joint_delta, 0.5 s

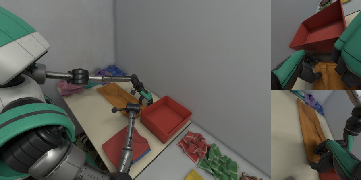R joints 34 38 -38 110 46 -65 -10, 505 -105 27, 12 -6 -99, 63 78 3, 31, tips 15 24 124, 21 70 126, 4 70 125, -12 71 122, -28 72 109. L joints 72 -5 -57 38 60 -57 -23, 637 -89 28, -3 4 -100, -57 82 5, 31, tips 14 -24 124, 21 -70 125, 4 -70 125, -12 -70 122, -28 -72 110. Torso joints 229. Base. Camera 110 -499 707, 55 54 -63, 74 -67 8

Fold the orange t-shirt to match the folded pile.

R496498497493497508497501t500500500i500500500m500500500r500500500l500500500 L495499500496499505496501t500500500i500500500m500500500r500500500l500501500 B500500500
